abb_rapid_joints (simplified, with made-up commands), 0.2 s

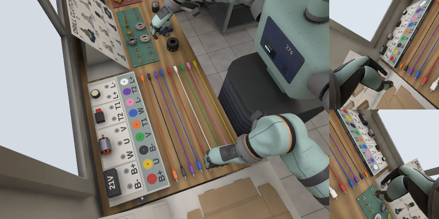R joints 47 60 -6 138 113 -142 95, 440 -253 183, 1 -15 -99, 98 21 -2, 11, tips 13 22 104, 13 55 105, 6 37 63. L joints 58 86 -28 139 101 -101 84, 438 255 184, 1 14 -99, -98 21 2, 11, tips 13 -23 105, 13 -55 105, 5 -37 62. Torso joints 182. Base. Camera 589 328 746, -11 -44 -89, -95 30 -3
T_ROB_R: MoveAbsJ [46.6,59.5,-5.7,137.6,113.3,-141.7,95.1], v10, fine, tool0;
T_ROB_R: g_MoveTo 10.9;
T_ROB_R: Set_thumb [13.1,22.5,104.0];
T_ROB_R: Set_index [13.0,55.5,104.9];
T_ROB_R: Set_middle [5.6,36.5,62.8];
T_ROB_L: MoveAbsJ [58.4,86.2,-28.0,138.6,100.6,-101.0,84.1], v10, fine, tool0;
T_ROB_L: g_MoveTo 10.5;
T_ROB_L: Set_thumb [12.8,-22.8,104.8];
T_ROB_L: Set_index [12.6,-55.2,105.4];
T_ROB_L: Set_middle [5.3,-36.8,62.3];
Set_torso [181.7];
Set_base [0.0,0.0,0.0];

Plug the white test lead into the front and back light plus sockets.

T_ROB_R: MoveAbsJ [53.2,63.4,-23.2,139.9,105.9,-141.4,103.0], v400, fine, tool0;
T_ROB_R: g_MoveTo 11.0;
T_ROB_R: Set_thumb [13.3,22.7,104.4];
T_ROB_R: Set_index [12.9,55.8,105.0];
T_ROB_R: Set_middle [5.6,36.5,62.9];
T_ROB_L: MoveAbsJ [66.6,78.0,-41.6,140.6,97.4,-117.2,97.9], v300, fine, tool0;
T_ROB_L: g_MoveTo 10.3;
T_ROB_L: Set_index [12.4,-55.7,105.4];
T_ROB_L: Set_middle [5.3,-36.7,62.4];
Set_torso [182.6];
Set_base [0.1,-0.1,0.0];
